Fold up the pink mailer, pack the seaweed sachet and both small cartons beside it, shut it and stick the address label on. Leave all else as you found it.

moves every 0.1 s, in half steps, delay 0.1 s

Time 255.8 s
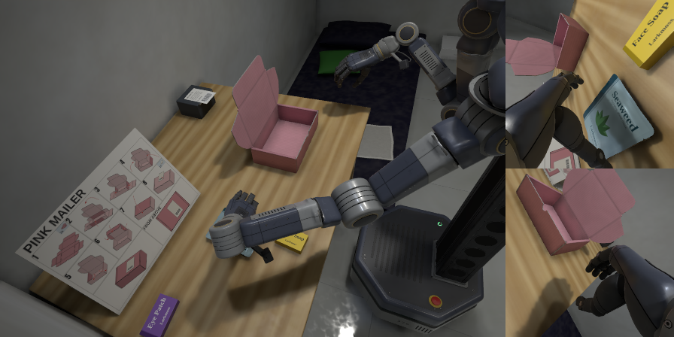C549 R566680496468594514406470485046t515516625i521577625m504577625r488578622l472579610e646684449 L465698369462589524452503413096t515532611i521375611m504375613r487374609l471379588e541657353

L502538499
L502526499
L502512499
hold
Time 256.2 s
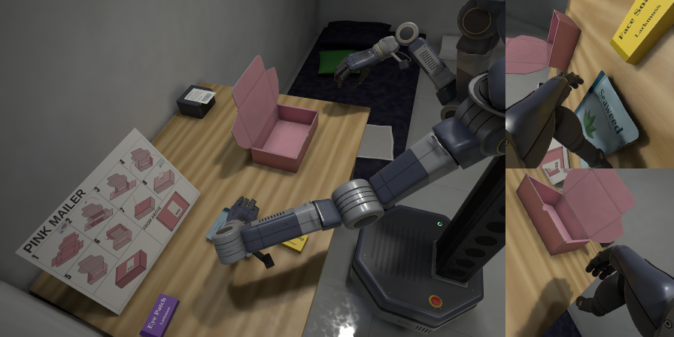C549 R566680496468594514406470485046t515516625i521577625m504577625r488578622l472579610e646684449 L465706369462589524451503413096t515532611i521375611m504375613r487374609l471379588e542657352

L503498501
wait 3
Lt500495503i500506504m500505504r500505504l501505505
hold
Li500505504m500505504r500505504
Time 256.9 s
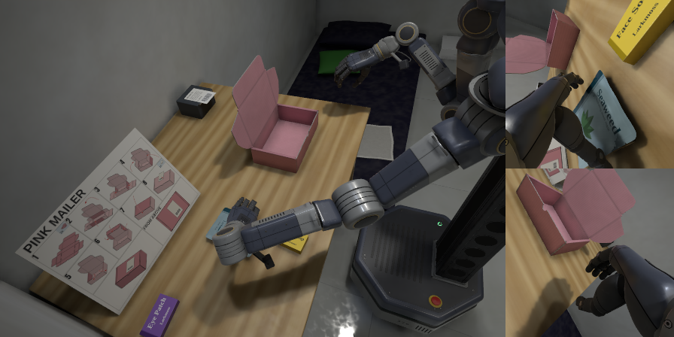C549 R566680496468594514406470485046t515516625i521577625m504577625r488578622l472579610e646684449 L465707369462589524452503413096t515531612i521376612m504376613r487375609l471380589e542657352

Li501504503m500505503r500505504l500504504
Lt500499501i501504503m500505504r500505503l500504504
Lt500498501i500505503m500505503r500505503l500505504
Lt500497502i500504503m500505503r500505503l500505504
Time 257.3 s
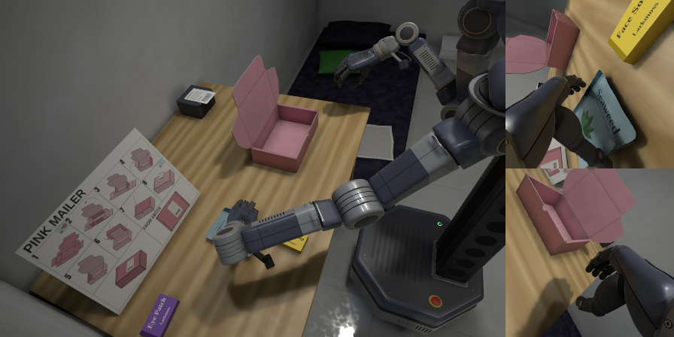C549 R566680496468594514406470485046t515516625i521577625m504577625r488578622l472579610e646684449 L465707369462589524452503413096t515526615i521383617m504383618r487382615l471386595e542657352

Lt500496503i500504503m500505503r500504503l500504503
Lt500496503i500504503m500504503r500504503l500505503
Lt500495503i500506504m500504503r500504503l501506504
Lt500495502i500507503m500505502r500505503l500505503
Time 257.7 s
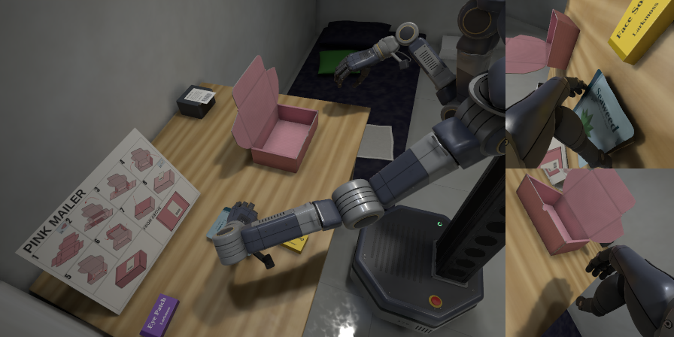C549 R566680496468594514406470485046t515516625i521577625m504577625r488578622l472579610e646684449 L465707369462589524452503413096t515522618i521388621m504388622r487387618l472392600e542657352

Lt500495502i500507503m500506502r500506502
Lt500494503i500506502m500505501r500506501l500502501
Lm500504501r500505501
Lt500495503m500506500r500506500
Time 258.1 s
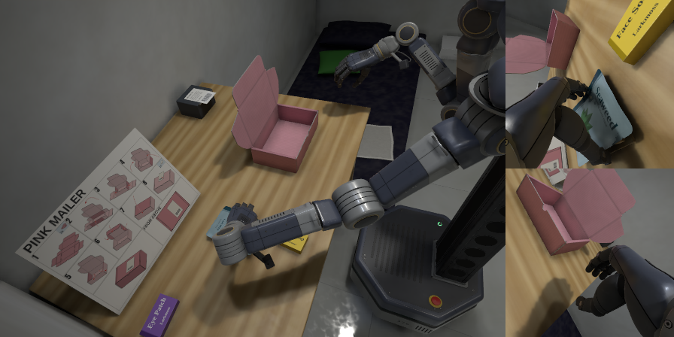C549 R566680496468594514406470485046t515516625i521577625m504577625r488578622l472579610e646684449 L465706369462589524452503413096t515518620i521394624m504394625r487394621l472397603e542657352

Lt500495502r500505500
Lt500494502i500508501m500505500r500505500
Lt500494502m500506500r500505500
Lt500494502i500507501m500506501r500505500l500496498
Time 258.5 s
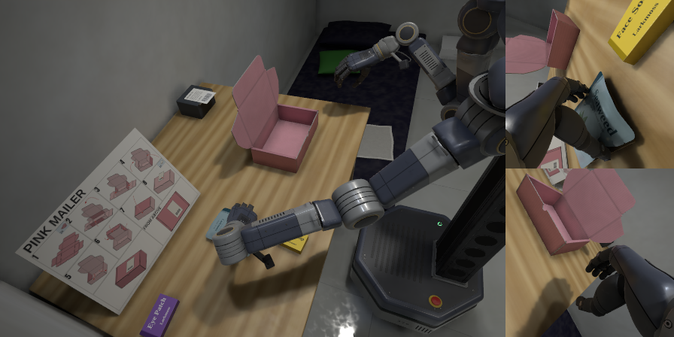C549 R566680496468594514406470485046t515516625i521577625m504577625r488578622l472579610e646684449 L465706369462589524452503413096t515513622i521398625m504400625r488401621l472397603e542657352

Lt500490501i500501500m500505500r500505500
Lm500505500r500505500
Li500499500m500505500r500505500
Lt501500501m500505500r500505500
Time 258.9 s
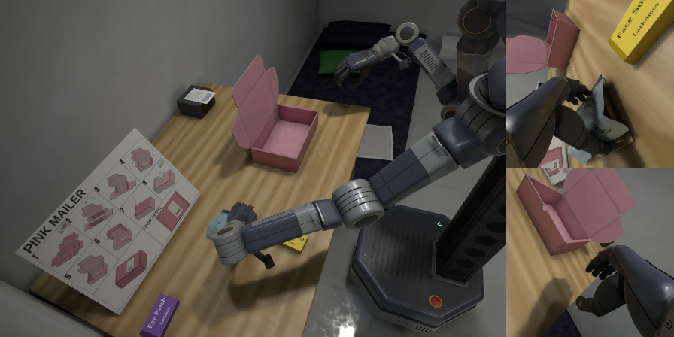C549 R566680496468594514406470485046t515516625i521577625m504577625r488578622l472579610e646684449 L465706369462589524452503413087t514506624i521402625m504406625r488407622l472394601e542657352

Lm500505500r500505500
Lm500505500r500505500
Lm500505500r500505500
Lt501501500m500505500r500505500
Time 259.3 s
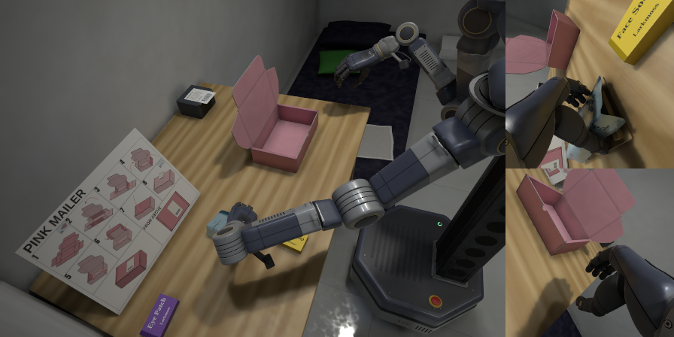C549 R566680496468594514406470485046t515516625i521577625m504577625r488578622l472579610e646684449 L465706369462589524452503413085t514507625i521402625m504412625r488413621l472394601e542657352

Lm500505500r500505500
Lm500505500r500505500
Lt501501500m500505500r500505500
Lm500505500r500505500
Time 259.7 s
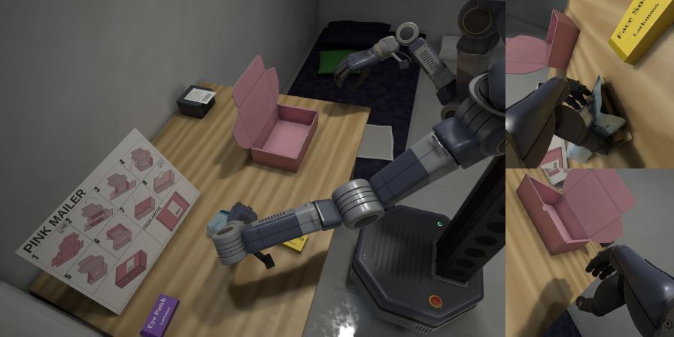C549 R566680496468594514406470485046t515516625i521577625m504577625r488578622l472579610e646684449 L465706369462589524451503413083t514507624i521402625m504417625r488419621l472394601e542657352

Lm500505500r500505500
L502500499m500505500r500505500
Lm500506500r500505500
Lm500506500r500505500
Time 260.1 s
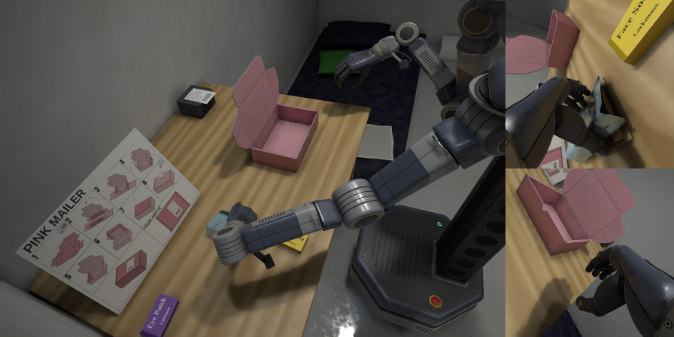C549 R566680496468594514406470485046t515516625i521577625m504577625r488578622l472579610e646684449 L465706369462589524451503413082t514508624i521402625m504421626r488426622l472394601e542657352

Lm500506499r500505500
Lm500506499r500505500
Lm500507499r500505500
Lr500505500
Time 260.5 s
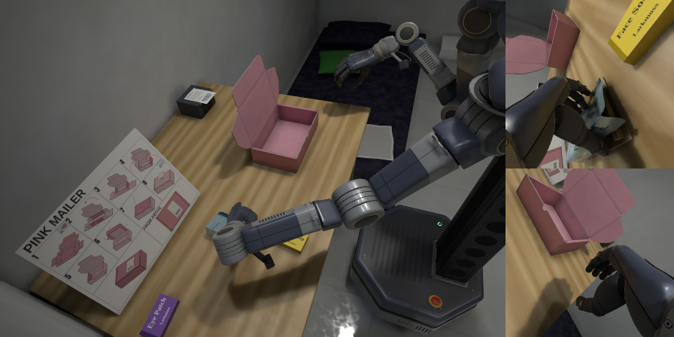C549 R566680496468594514406470485046t515516625i521577625m504577625r488578622l472579610e646684449 L465706369462589524451503413079t514508624i521402625m504427625r488432622l472394601e542657352

Lm500505500r500505500
Lm500505500r500505500
Lm500506500r500505500
Lm500506499r500505500
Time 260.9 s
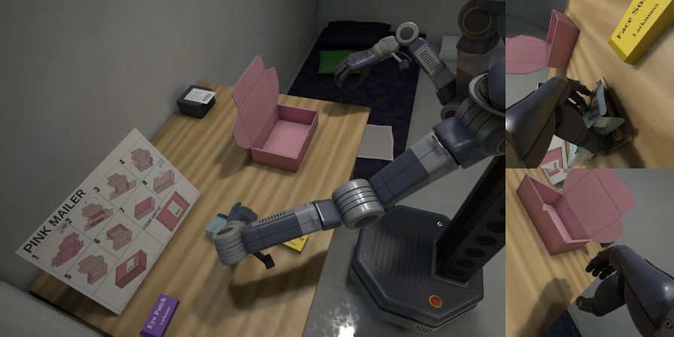C549 R566680496468594514406470485046t515516625i521577625m504577625r488578622l472579610e646684449 L465706369462589524451503413077t514509624i521402625m504431626r488438622l472394601e542657352

Lm500507499r500505500
Lm500507499r500505500
Lm500507499r500505500
Lm500507499r500505500
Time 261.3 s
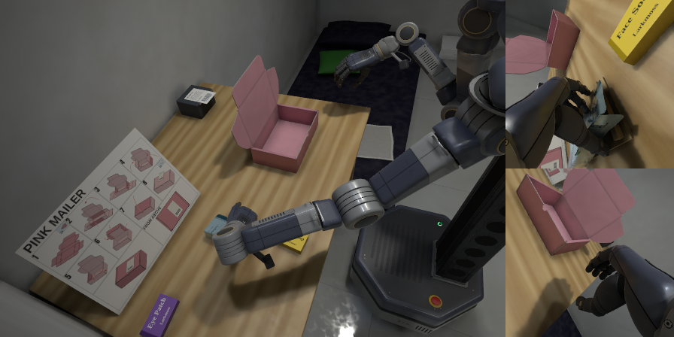C549 R566680496468594514406470485046t515516625i521577625m504577625r488578622l472579610e646684449 L465706369462589524451503413075t514509624i521402625m504435626r488443622l472394601e542657352

Lm501507499r500505500
Lm501507499r500505500
Lm500507499r500504500
Lm500508499
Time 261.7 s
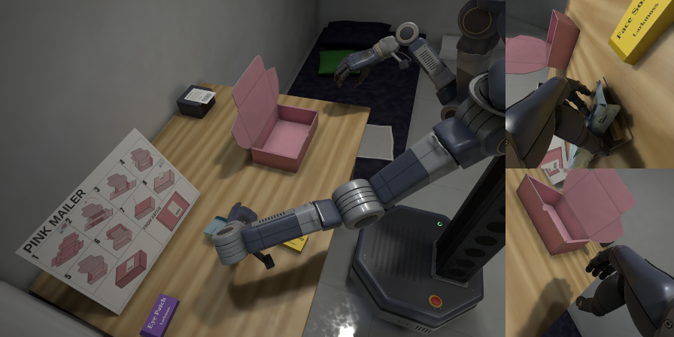C549 R566680496468594514406470485046t515516625i521577625m504577625r488578622l472579610e646684449 L465706369462589524451503413072t514509624i521402625m504441627r488450622l472394601e542657352

Lm500508498
Lm500508498
Lm500508498
Lt501488503i500506501m501505498r500478500l500502501
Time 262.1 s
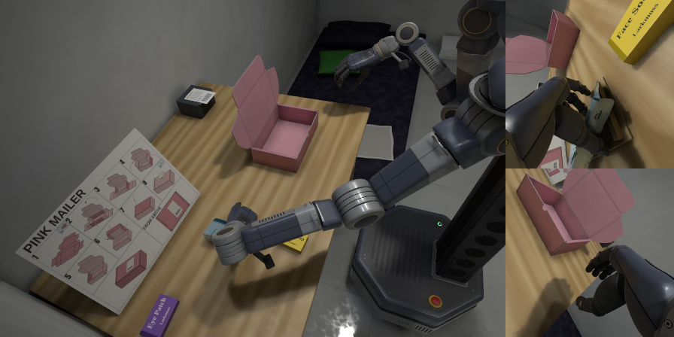C549 R566680496468594514406470485046t515516625i521577625m504577625r488578622l472579610e646684449 L465706369462589524451503413070t514509624i521402625m503447627r488453622l472394601e542657352

Lt501476504i500512502m501507496r500479500
Lt502466502i500517501m501508494l500502501
Lt502471501m501508495l500499500
Lm501504498
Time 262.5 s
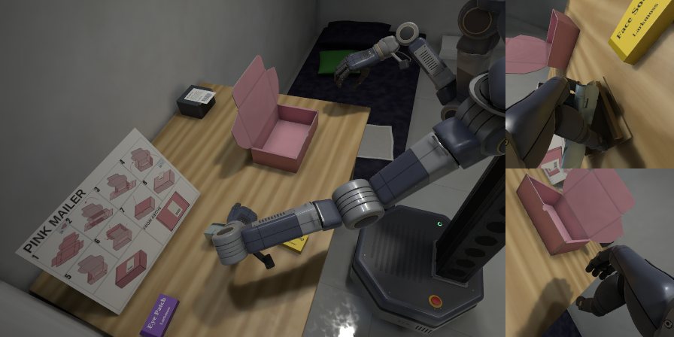C549 R566680496468594514406470485046t515516625i521577625m504577625r488578622l472579610e646684449 L465706369461589524452503413058t513501626i521404626m504453624r488433622l472396602e542657352

hold
Ll500502501
Ll500502501
hold
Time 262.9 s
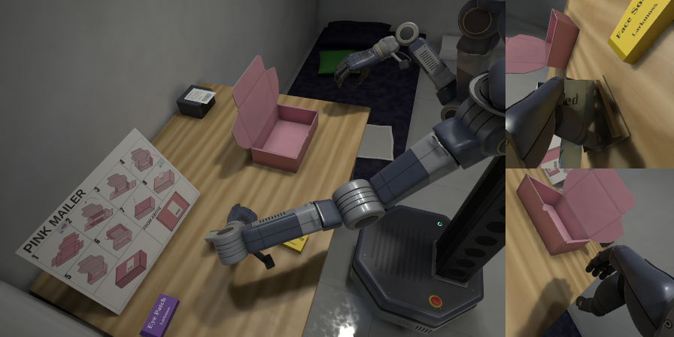C549 R566680496468594514406470485046t515516625i521577625m504577625r488578622l472579610e646684449 L465706369461589524452502412055t512499626i522401625m505457622r488432622l472396603e542657352

Ll500503501
hold
L503498503l500503501
Ll500503501
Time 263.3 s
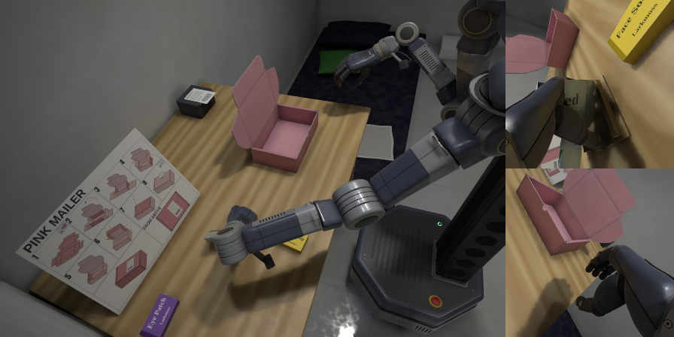C549 R566680496468594514406470485046t515516625i521577625m504577625r488578622l472579610e646684449 L465706369461589524452502412055t512498626i522401625m505457622r488432622l473403606e542657352

Ll500503501
Ll499503501
L503498501
L503496501
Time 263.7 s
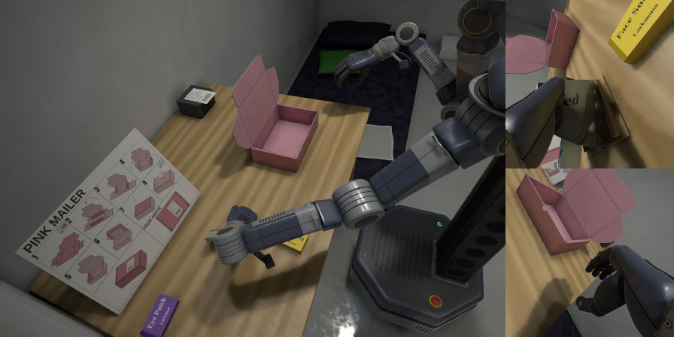C549 R566680496468594514406470485046t515516625i521577625m504577625r488578622l472579610e646684449 L465706369461589524452503413054t512498626i522400625m505457622r488432622l473411609e542657353

hold
hold
L503496501
hold
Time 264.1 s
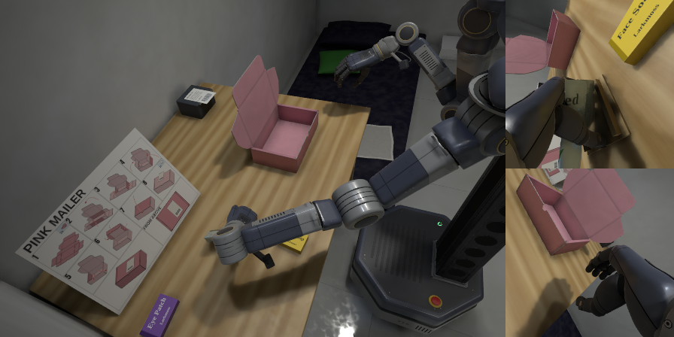C549 R566680496468594514406470485046t515516625i521577625m504577625r488578622l472579610e646684449 L465706369462589524452503413054t513497626i522400625m505457622r488432622l473413610e542657353

hold
L502496499
L502494499
hold
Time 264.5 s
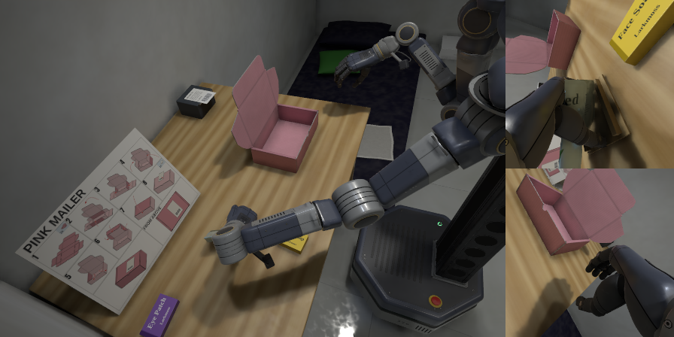C549 R566680496468594514406470485046t515516625i521577625m504577625r488578622l472579610e646684449 L465706369462589524452503413054t514497626i522399625m505457622r488432622l473413610e542657353

hold
L503496501
hold
L503496501
L503496501
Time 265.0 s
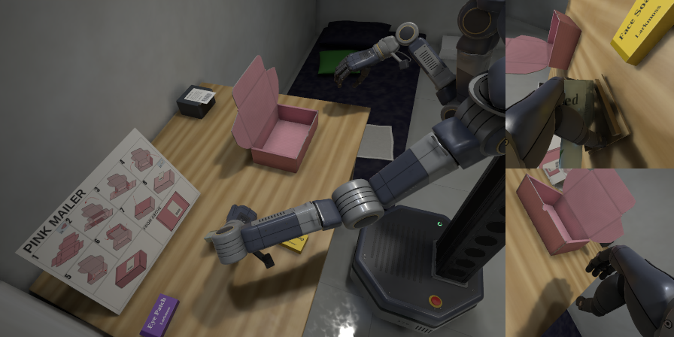C549 R566680496468594514406470485046t515516625i521577625m504577625r488578622l472579610e646684449 L465705369462589524452503413054t514497626i522399625m505457622r488432622l473413610e542657353

hold
hold
L502468499
L502440499
L503430501
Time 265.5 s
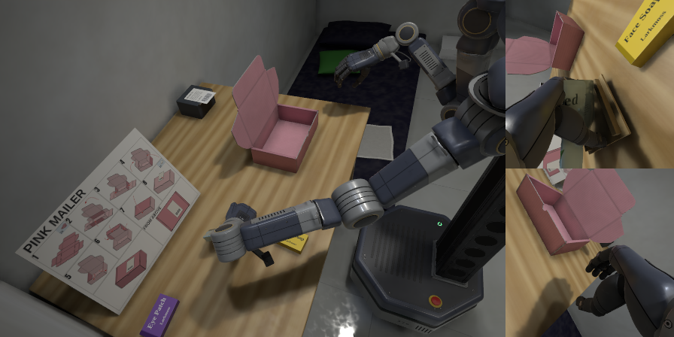C549 R566680496468594514406470485046t515516625i521577625m504577625r488578622l472579610e646684449 L465700369462589524452503413054t514497626i522399625m505457622r488432622l473413610e542657353

L505434507500498500500
L514446529501486497500
L524460553502474495500e528536547
L531470565501466493500
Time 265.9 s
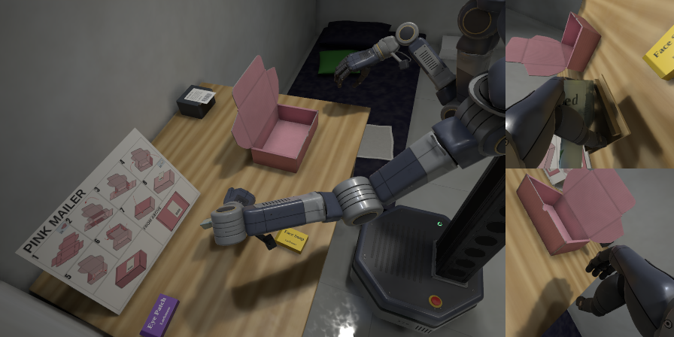C549 R566680496468594514406470485046t515516625i521577625m504577625r488578622l472579610e646684449 L467688373461590522458504409054t514497626i522399625m505457622r488432622l473413610e542658355

L535472568503464492500
L535472570503464492500
L534472571503464492500
L534472571503464492500
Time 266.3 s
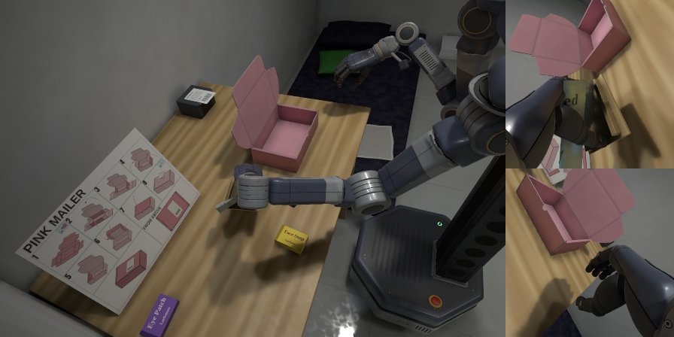C549 R566680496468594514406470485046t515516625i521577625m504577625r488578622l472579610e646684449 L474682388462592512485507401054t514497626i522399625m505457622r488432622l473413610e552668366

L533472569503464492500
L533472569503464492500
L533472569503464492500
L531472569503464492500
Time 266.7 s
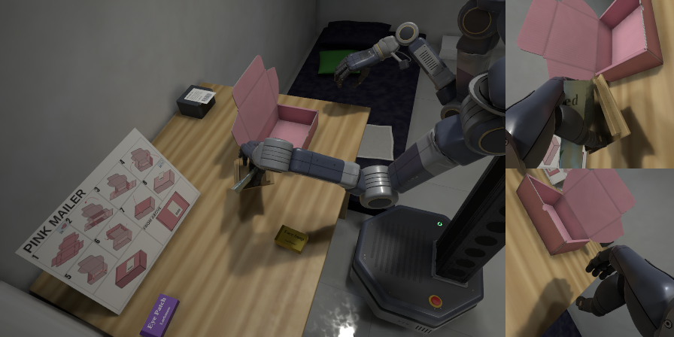C549 R566680496468594514406470485046t515516625i521577625m504577625r488578622l472579610e646684449 L481676403465594504514509401054t514497626i522399625m505457622r488432622l473413610e560673374

L532474571503464492500
L532484571503464492500
L532496571503464492500
L532502573503464492500
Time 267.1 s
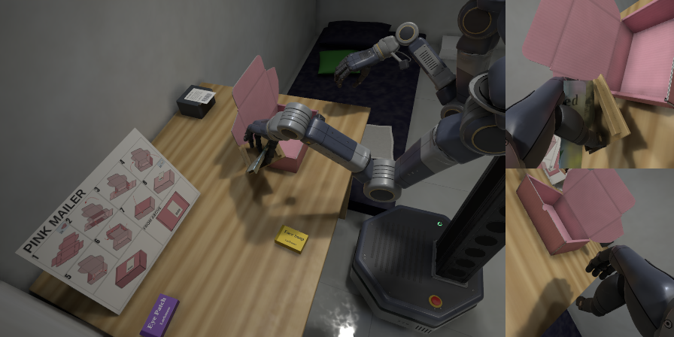C549 R566680496468594514406470485046t515516625i521577625m504577625r488578622l472579610e646684449 L488672419471596497541510409054t514497626i522399625m505457622r488432622l473412610e566674380

L531504574503464492500
L531504574501464493500
L531504574501464493500e515490541
L530504572503464492500
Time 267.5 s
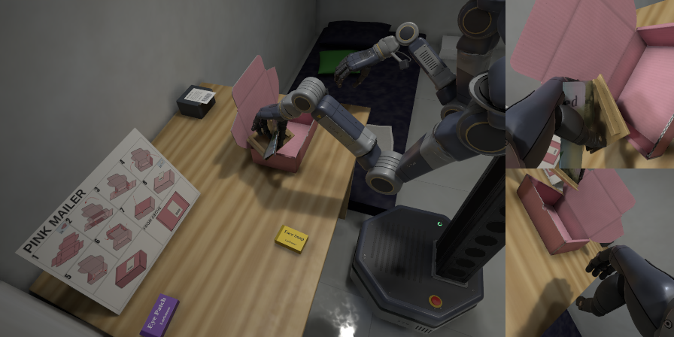C549 R566680496468594514406470485046t515516625i521577625m504577625r488578622l472579610e646684449 L495673436478597491565508425054t514497626i522399625m505457622r488432622l472412610e570674386

L532504571503464492500
L532504571503464492500
L529504570503464492500
L526514563502468495500
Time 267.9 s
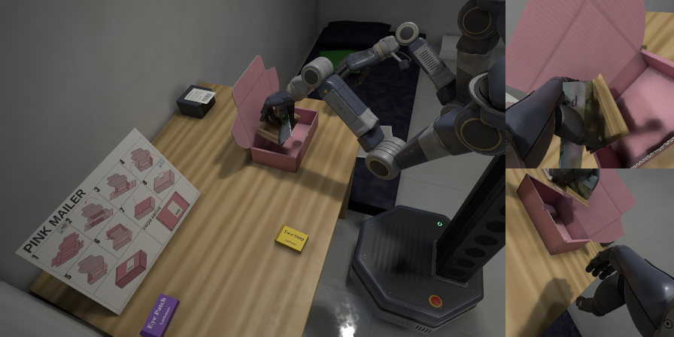C549 R566680496468594514406470485046t515516625i521577625m504577625r488578622l472579610e646684449 L502675452488599489584504446054t514497626i522399625m505457622r488432622l472412610e573671396

L523528549502474495500
L513552525503486497500
L504572505502496499500
L501578497
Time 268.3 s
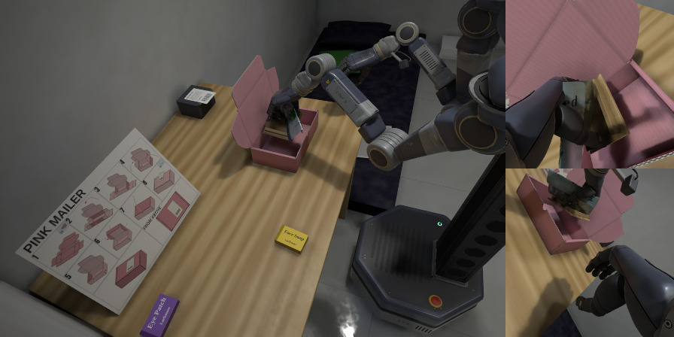C549 R566680497468594514406470485046t515516625i521577625m504577625r488578622l472579610e646684449 L506684461493599488592502460054t514497626i522399625m505457622r488432622l472412609e575668401

L501572497
L501558497
L501544497
L501524497
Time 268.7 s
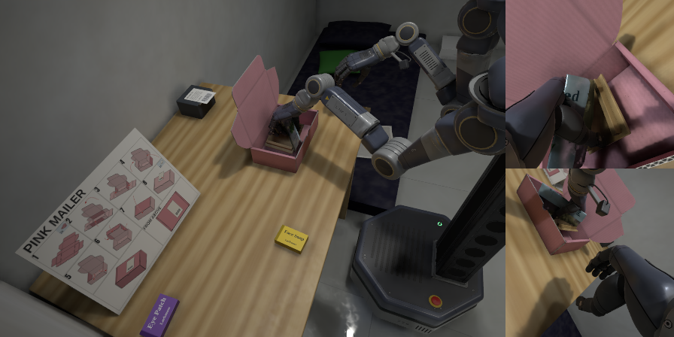C549 R566680496468594514406470485046t515516625i521577625m504577625r488578622l472579610e646684449 L506699461493599488592502460054t514497626i522399625m505457622r488432622l472411609e578672396

hold
Lt501485496i500518498m500504500r500504500l500499500
Lt499496498i500499499m499497504l500501500
Lt499489498i500504499r500505500l500503500
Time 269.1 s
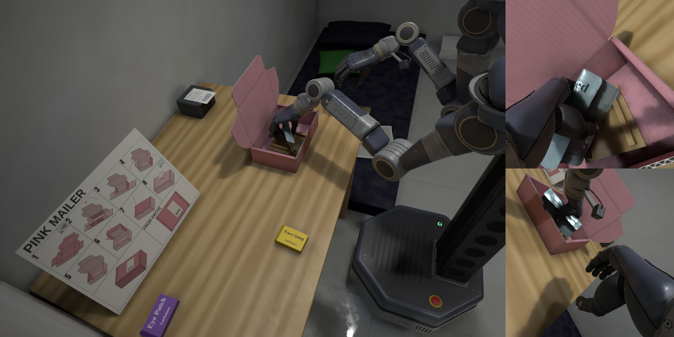C549 R566680496468594514406470485046t515516625i521577625m504577625r488578622l472579610e646684449 L506701461493599488592502460013t516470625i521426626m505458622r488434622l472411609e578673395

Lt499496500i500505500r500506500
L501500497i500505500l500504500
Lt500495500i500505500r500506500l500504500
Li500505500r500506500l500504500
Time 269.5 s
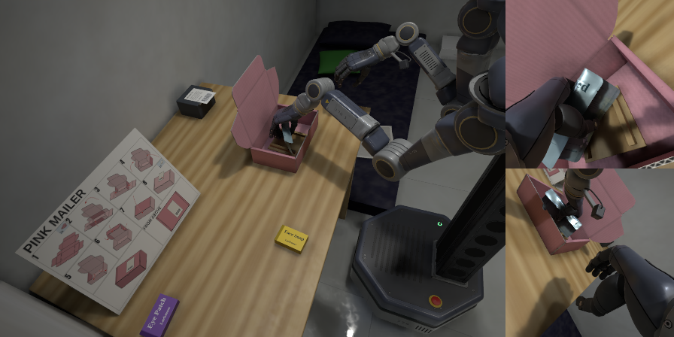C549 R566680496468594514406470485046t515516625i521577625m504577625r488578622l472579610e646684449 L506701461493599488592502460009t515466625i521429625m504454626r488439622l472415610e578673395

Lt500495500r500506500l500503500
Lt499494499i500506500r500506500l500503500
Lt499493499i500506500r500506500l500503500
L501492497t499492499i500506500r500506500l500503500
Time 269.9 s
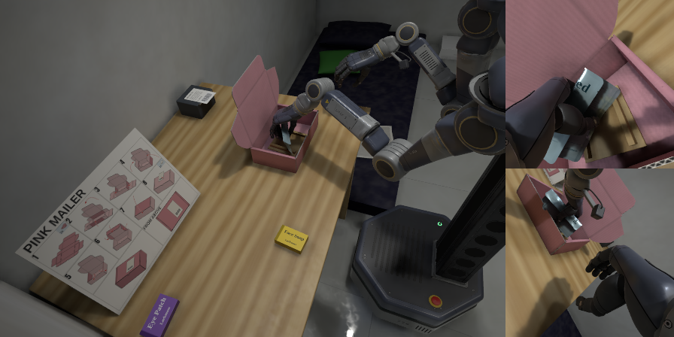C549 R566680496468594514406470485046t515516625i521577625m504577625r488578622l472579610e646684449 L506701461493599488592502460004t516462625i521435626m504452627r488447622l472420610e578673395

L501482497t499492499i500506500r500505499l500504500
L501474497t499497499i500506500
L501472497i500506500l500504500
L501464497i500506500l500504500
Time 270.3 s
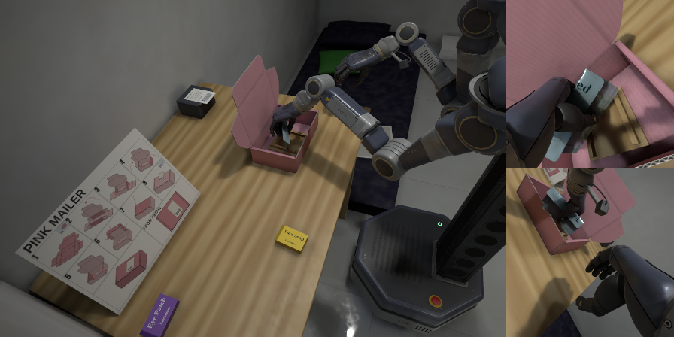C549 R566680496468594514406470485046t515516625i521577625m504577625r488578622l472579610e646684449 L506697461493599488592502460000t516460626i521442626m503450627r488453621l472425610e578672396

L500454494i500507499l500504500
L500446489i500507499l500504500
L500444489i500507499l500505500
L500442489t499495498i500505499l500506500
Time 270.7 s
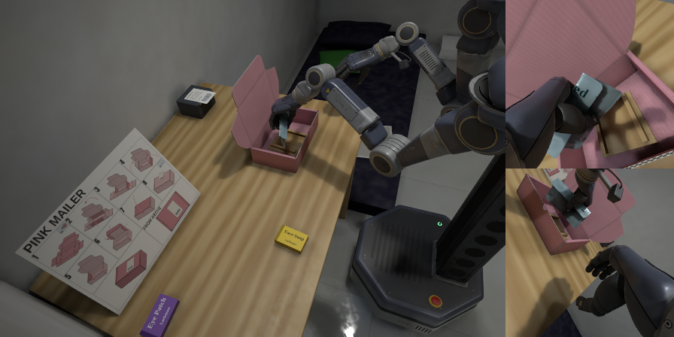C549 R566680496468594514406470485046t515516625i521577625m504577625r488578622l472579610e646684449 L505687459492599488592502460000t516462626i521448626m504452627r488453621l472430610e576671398

L499442487t500483494i499508497m501505497l500513500
L501456491t502472488i498512494m501508495l500519500
L502480495t503466485i498516493m501509495
L501494497
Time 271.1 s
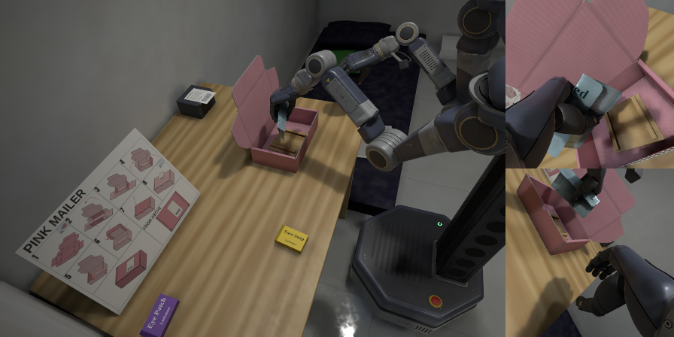C549 R566680496468594514406470485046t515516625i521577625m504577625r488578622l472579610e646684449 L505677458493599488592502460000t516461625i520448626m503452626r488453621l471446610e574668401

Lt502468485m502509495
Li499518492
hold
hold
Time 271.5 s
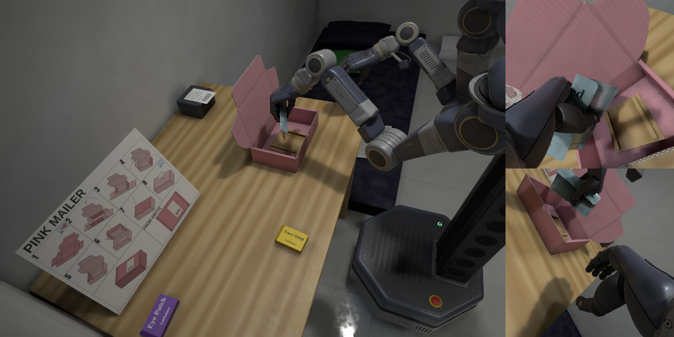C549 R566680496468594514406470485046t515516625i521577625m504577625r488578622l472579610e646684449 L505677458493599488592502460000t519459625i518445627m505452626r488453621l472451610e574668401

hold
hold
hold
Li504522491
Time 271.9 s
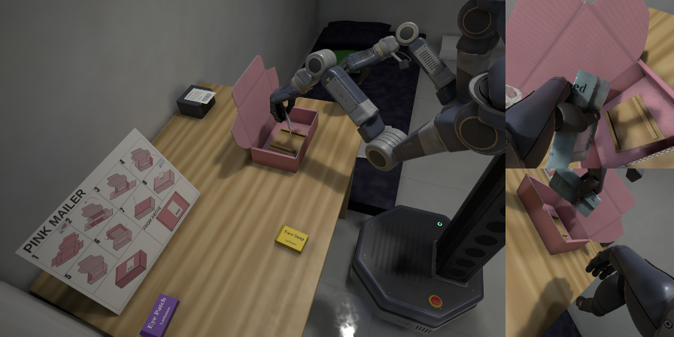C549 R566680496468594514406470485046t515516625i521577625m504577625r488578622l472579610e646684449 L505677458493599488592502460000t521456624i516442627m505456624r488453621l472451610e574668401

hold
Lt496476488i504524491
hold
hold
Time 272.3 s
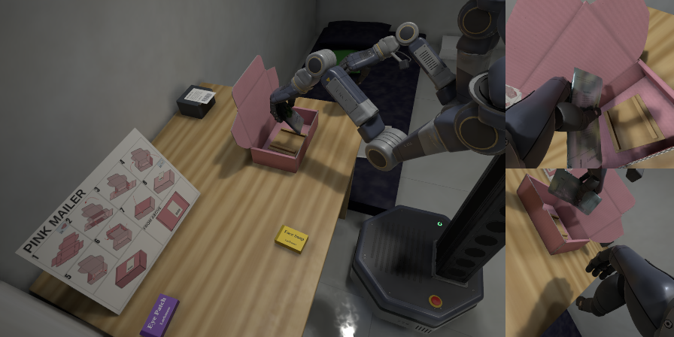C549 R566680496468594514406470485046t515516625i521577625m504577625r488578622l472579610e646684449 L505677458493599488592502460000t526451622i516441627m505459622r488453621l472451610e574668401

hold
hold
hold
hold
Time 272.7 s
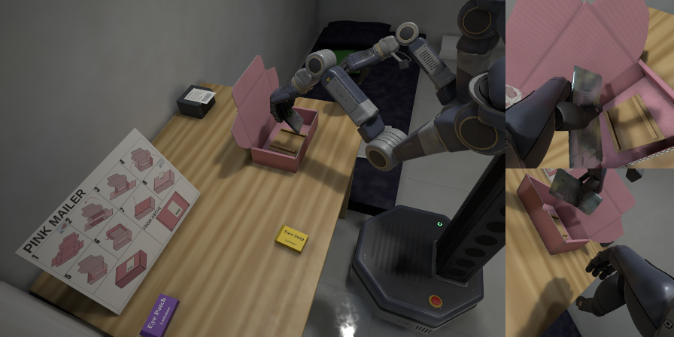C549 R566680496468594514406470485046t515516625i521577625m504577625r488578622l472579610e646684449 L505677458493599488592502460000t532448621i519442627m505461621r488453621l472451610e574668401

Lt487482491
hold
hold
hold
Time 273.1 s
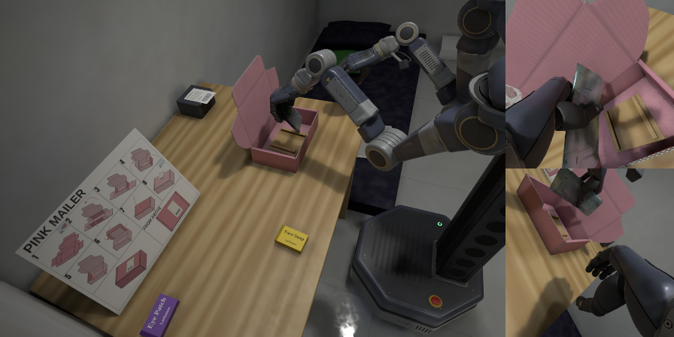C549 R566680496468594514406470485046t515516625i521577625m504577625r488578622l472579610e646684449 L505677458493599488592502460000t534447620i519445627m505461621r488453621l472451610e574668401

hold
hold
hold
hold
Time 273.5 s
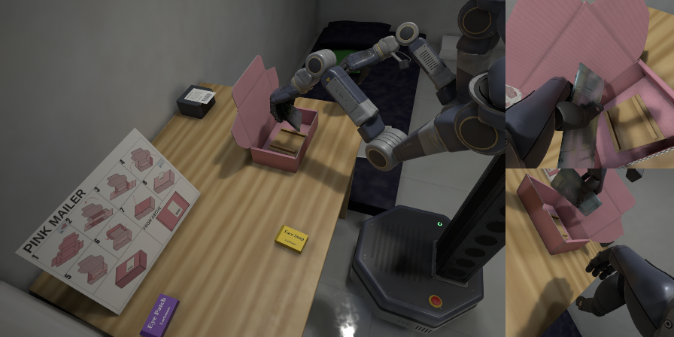C549 R566680496468594514406470485046t515516625i521577625m504577625r488578622l472579610e646684449 L505677458493599488592502460000t534448620i519445627m505461621r488453621l472451610e574668401

hold
hold
hold
hold
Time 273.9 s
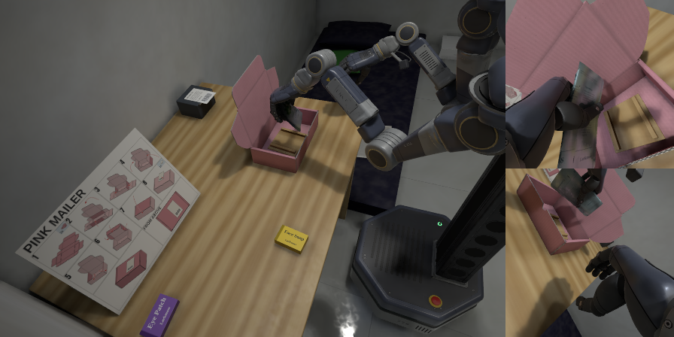C549 R566680496468594514406470485046t515516625i521577625m504577625r488578622l472579610e646684449 L505677458493599488592502460000t535447620i519445627m505461621r488453621l472451610e574668401

Lt485484492
hold
hold
hold
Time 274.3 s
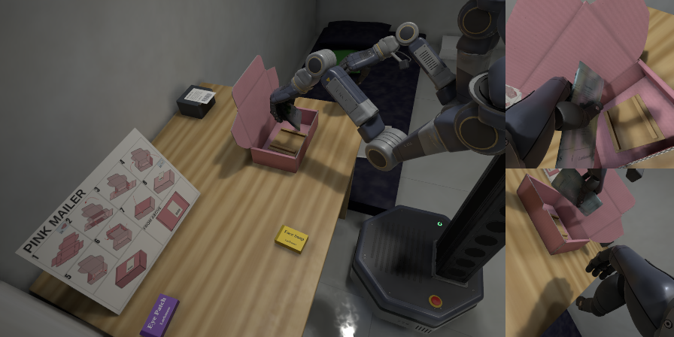C549 R566680496468594514406470485046t515516625i521577625m504577625r488578622l472579610e646684449 L505677458493599488592502460000t535445619i519445627m505461621r488453621l472451610e574668401

hold
hold
hold
hold
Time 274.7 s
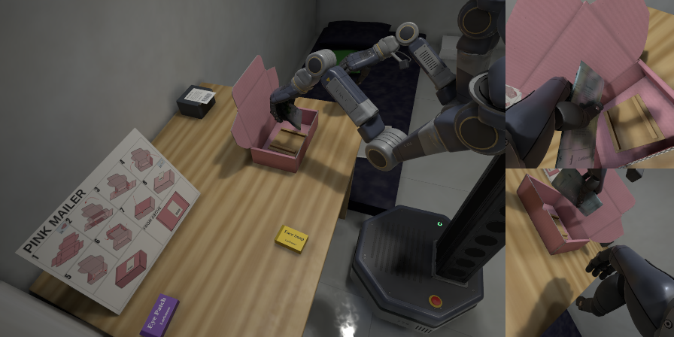C549 R566680496468594514406470485046t515516625i521577625m504577625r488578622l472579610e646684449 L505677458493599488592502460000t535446619i519446626m505461621r488453621l472451610e574668401

hold
hold
hold
hold
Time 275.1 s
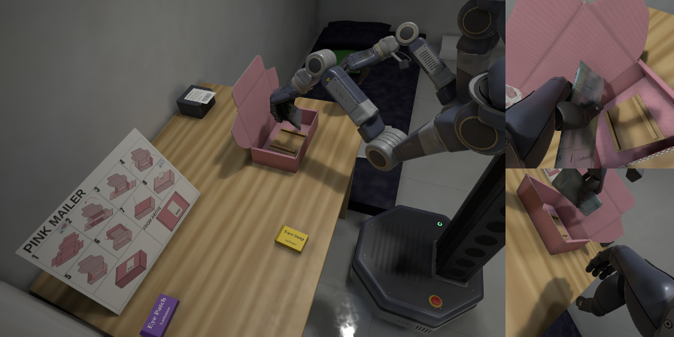C549 R566680496468594514406470485046t515516625i521577625m504577625r488578622l472579610e646684449 L505677458493599488592502460000t535446619i519446626m505461621r488453621l472451610e574668401

hold
R474498485501486493500t500493500i500507500m500507500r500506500l500507500 L494498470
R447496472504472488500t500485500i500515500m500515500r500515500l501512499 L488496444
R439494467505466487500t500478500i500522500m500522500r500518500l501517496 L484498435
